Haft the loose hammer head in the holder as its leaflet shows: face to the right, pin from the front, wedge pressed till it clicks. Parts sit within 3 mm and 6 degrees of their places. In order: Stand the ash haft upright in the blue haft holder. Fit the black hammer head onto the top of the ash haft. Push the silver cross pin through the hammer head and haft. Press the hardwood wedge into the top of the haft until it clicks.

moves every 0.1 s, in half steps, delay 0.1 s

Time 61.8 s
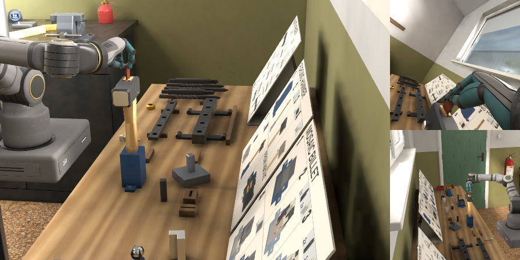C521 R460577554521572566558436551000t513540603i521538604m503546605e373565552

R502514500
R502514500
R502514500
R502514500
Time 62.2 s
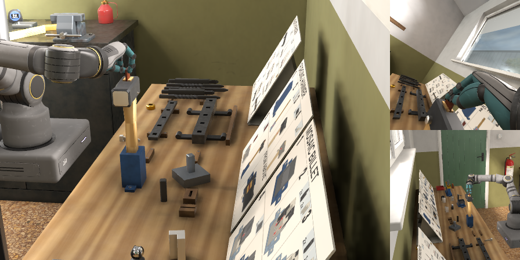C521 R460579554521572566558436551000t513540603i521538604m503546605e373566552

R502512502
R500512502
R500510500
R502510500
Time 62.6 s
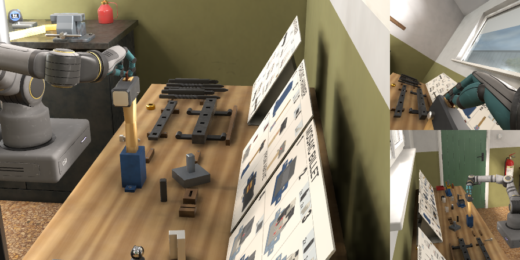C521 R460581554521572566558436551000t513540602i521538604m503546605e373566552

hold
hold
R502504502t501508497m501493497
Rt500503499i496497498m501495498
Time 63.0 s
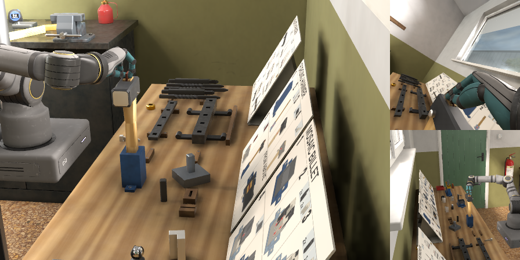C521 R460582554522572566558436551000t514541602i521538604m503546605e373567551

Rt500501500i496498499m501496499
Ri496499499
R502504504t501502500i498496499m501494498e502494502
R503502508t501503499i499495498e500492504
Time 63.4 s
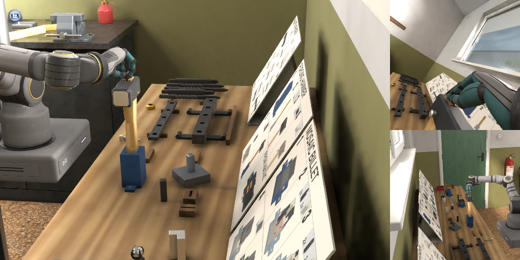C521 R460582554522572566558436551000t512541602i518541605m503548606e373567551

R501502512t502505498i499493497m501493497e499490506
R501500514t502506498i498492497
R501500512t502507497i498492497m501492497
R501498512500498500500t502508497
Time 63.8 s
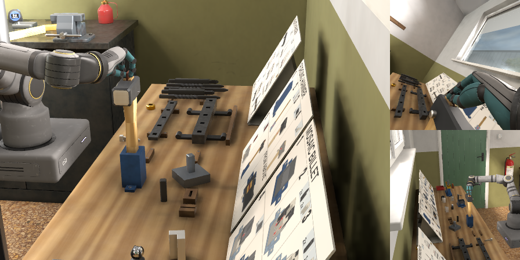C521 R460582555522572566558436551000t512541603i518541605m502548606e372565552

R501500508t503509496i499490495m502492496
R500500502t503510495i499490495m502491496
R500500498t503512495
R500500496t502509496i497493497m501493497
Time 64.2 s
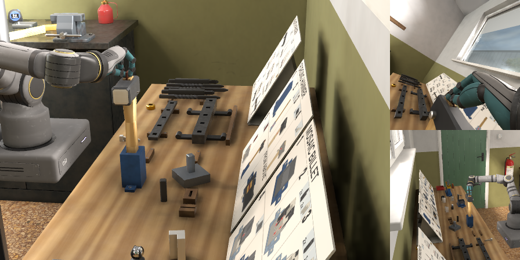C521 R460582556521572566558436551000t512540603i519538604m503547606e372565553

R501500494t502499499i501502500m501498497
R504500496t503488501i501512502m500505498
Rt502484502i501513501m500507498
R504498500i501516501m501507499
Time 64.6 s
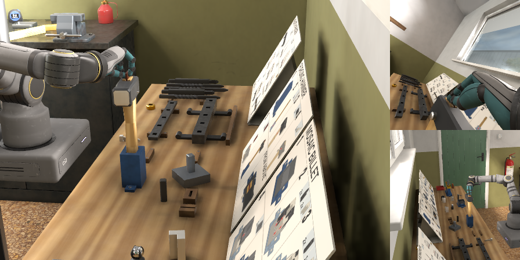C521 R459582555521572566558436551000t510538602i517539604m503550606e372565552

R504496500t502487503i501512500
R504494500t501486503i501512500m501501501
R502492500t501485502i501510500m500499500
R500484498t500482502i500507500m500502500
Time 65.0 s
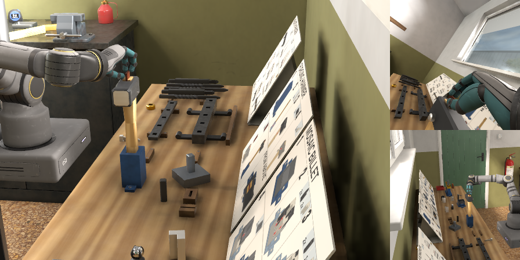C521 R460580555521572566557436551012t513531603i518554605m504557605e373565552

R498472496t500476500i500508500m500508500
R491458489t499478500i500507500m500509500
R480446480t499494499i500505500m500507500
R467442469t499503500
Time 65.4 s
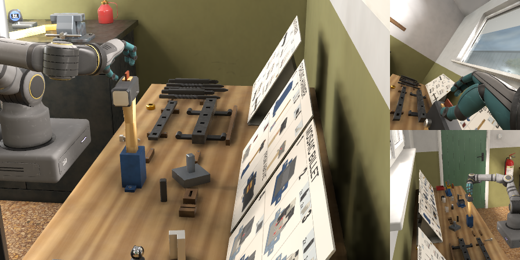C521 R459576554521572566557436551042t514509604i518564605m504562605e373564553

R456440460t500507500
R454446460
R463458467
R476472478
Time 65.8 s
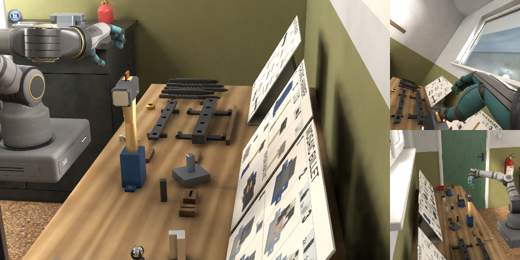C521 R452566548521572566557436551041t513512604i518566605m503566605e373563554

hold
hold
hold
hold
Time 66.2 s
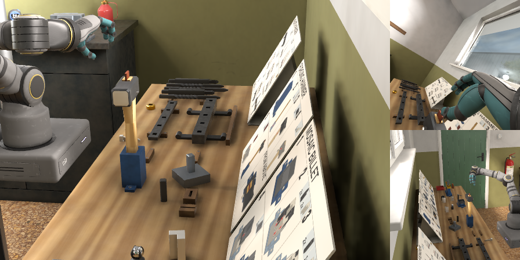C521 R449563545521572566557436551040t513513604i518566605m503566605e373564553

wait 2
R504504496t500502500i500497500m500497500
R505510490t500505500i500495500m500495500
R508522481m500495500
R512532473502502500500i500495500m500495500
R515542463t500504500i500496500m500495500
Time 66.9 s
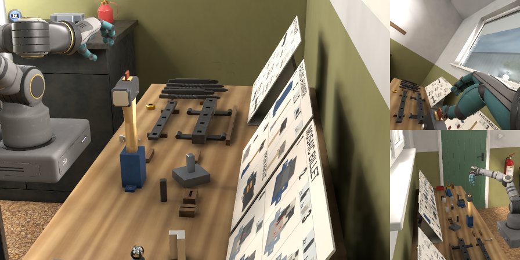C521 R450564544521572566557436551033t513516604i518562605m503562605e374565552

R516550454i500496500m500495500
R518554452t500503500i500496500m500495500
R520556452502502500500t500503500i500496500m500495500
R520558456t499504500i500496500m500495500
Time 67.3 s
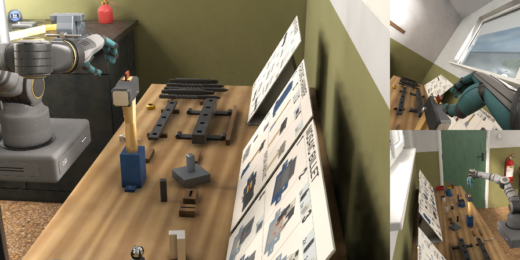C521 R452572536522571567558435550024t513520604i518557605m504556605e379570548

R523558462500500500500i500496500m500495500
R522558472t500504500i500496500m500495500
R521554486496498500500t500504500i500495500m500495500
R518546498t500504500i500495500m500495500e510508497
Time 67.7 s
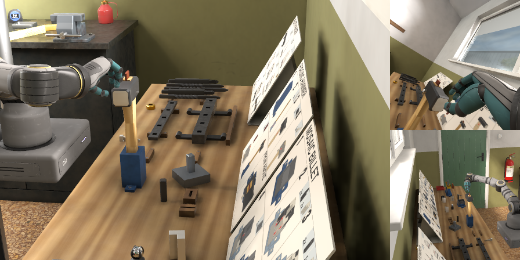C521 R456582530522570568558435549015t513523604i518552605m504550605e386578545

R513534511t500504500i500495500m500495500e498498498
R510520517498500500500t500504500i500495500m500495500
R506508518t500504500i500495500
R505502516t500504500i500495500
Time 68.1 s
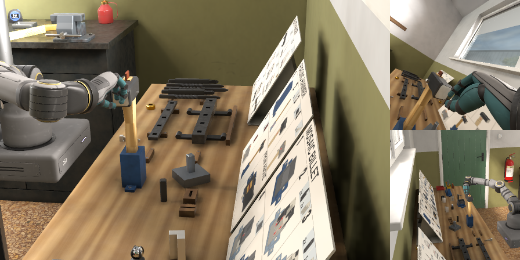C521 R458589530521571567557436551005t513528604i518546605m504544606e386579544

R503500514t500504500
R503500512t500504500
R503498508t500504500
Rt500505500
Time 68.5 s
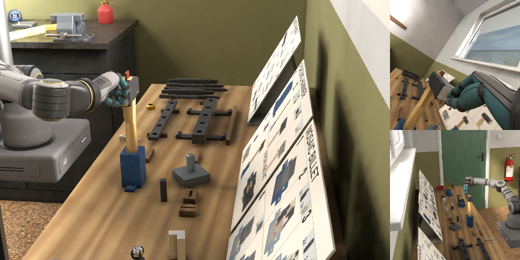C521 R459590533521572566557436551000t513532604i518542606m504542606e384577545

Rt500505499i499496499m500498499
R500500502t501510496i499492497m500496498
Rt500502499i499497499m500499499
Rt501502499
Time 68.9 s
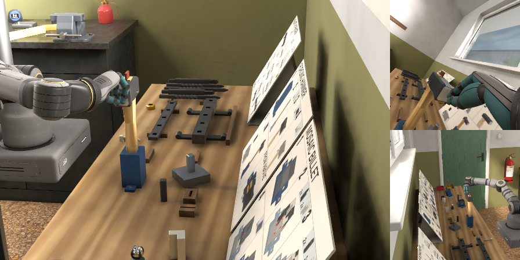C521 R459589533521572566557436551000t512535605i518542605m503541605e384577545

Rt501503499
Ri500497499m500499500
hold
R504498504
R505498510
R507496513
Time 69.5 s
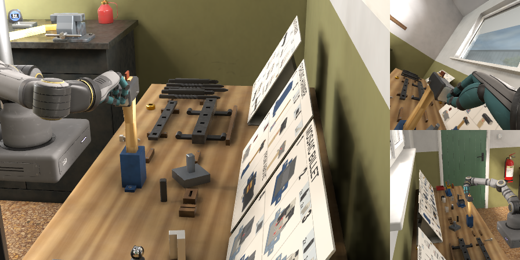C521 R459589534521572566557436551000t512534604i518542605m503541605e384577545

R507496513
R505498514
R503500514i500498499
R503500514
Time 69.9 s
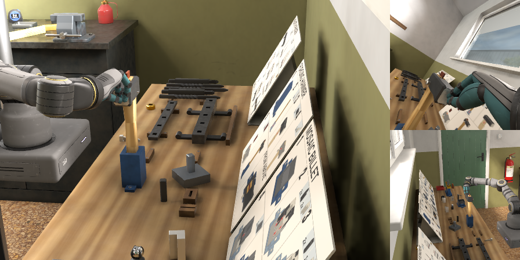C521 R460589536521572566557436551000t512534604i518541605m503541605e383576545

R503500516t501503499
R505500516t501503499i500502501
R503500516
R503500510
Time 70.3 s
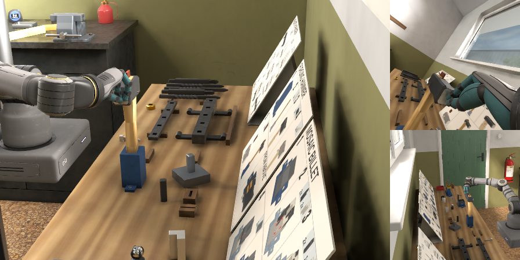C521 R460589537521572566558436551000t511531605i517537604m503540605e381575546

R502500502t501505498i501504501
hold
hold
hold
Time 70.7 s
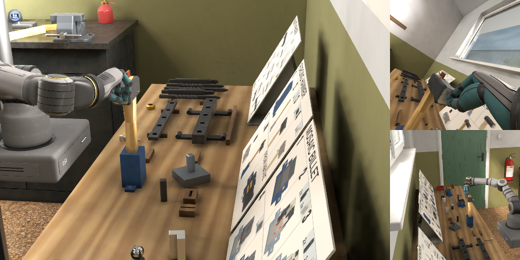C521 R460589537521572566558436551000t511532604i518537604m503540605e381575546

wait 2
R502500498
R501500492i501504501
R499500486
R499500484t501504499
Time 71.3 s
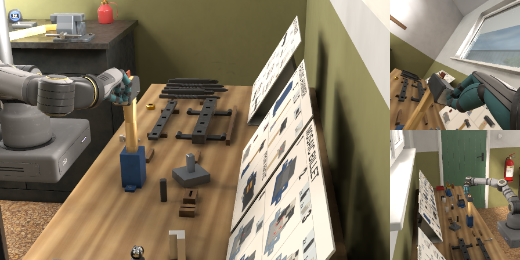C521 R460589536521572566557436551000t511532604i518538604m503540605e382576545

R499500488
hold
hold
hold
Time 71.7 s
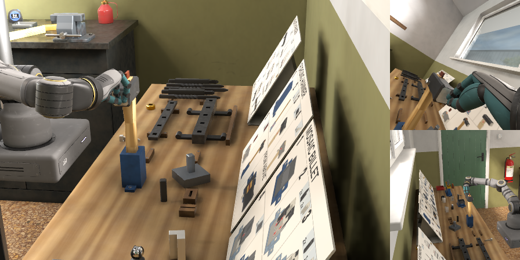C521 R460589534521572566557436551000t511532604i518539604m503540605e383577545

R499498494
R495494488
R488486481500504500500
R480476476500510500500
R470464476500518500500t501497500i501508502m500506501
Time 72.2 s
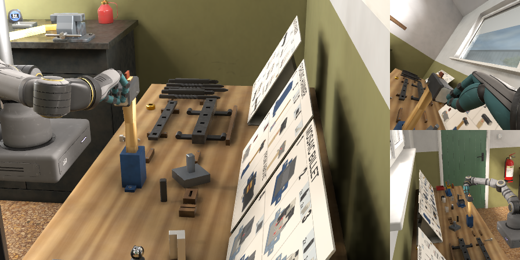C521 R459588533522572566558436551000t511532604i518539604m503540605e384577545

R462454481500526500500t501487501i501519503m500514501
R459450485500530500500t501480500i501526501m500520500
R459450487500530500500t500482500i501523500
R467460491500524500500i499514498m500513500
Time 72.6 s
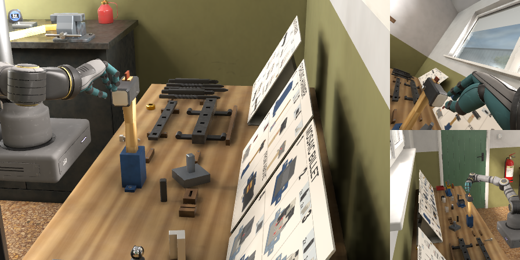C521 R453581529530572563564436543018t512523605i519553608m503552606e376573547

R477470494500516500500t500496500
R490484497i499502499
Rt501500500
R500498500500502500500
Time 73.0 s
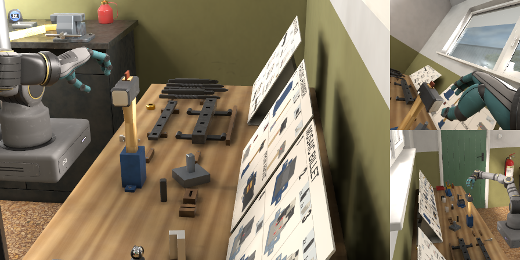C521 R448575527537572559568436535041t512512604i518566606m503565606e369569551

Rt501501500i499499500
hold
hold
hold
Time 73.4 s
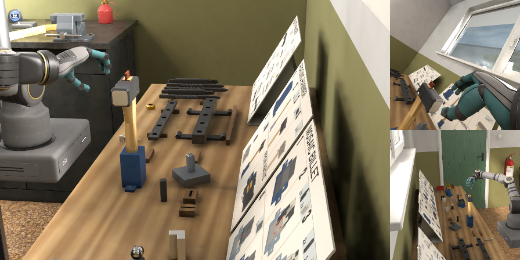C521 R448575527538572558569436534040t513513604i518566605m503565606e369569551

hold
hold
hold
hold
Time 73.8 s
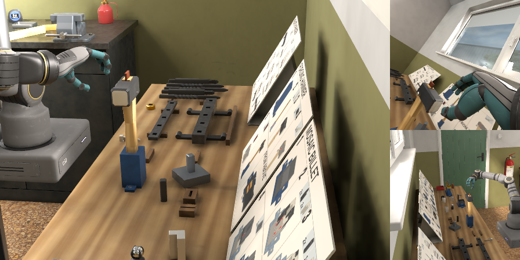C521 R448575527538572558569436534040t513513604i517565605m503565606e369569551

hold
hold
hold
hold
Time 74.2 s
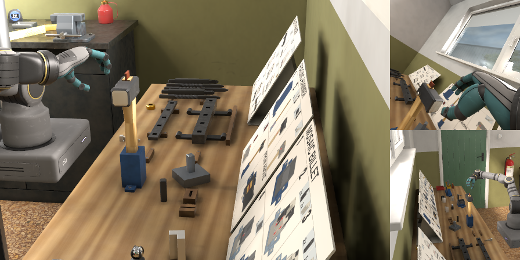C521 R448575527538572558569436534040t513513604i517565605m503565606e369569551

done
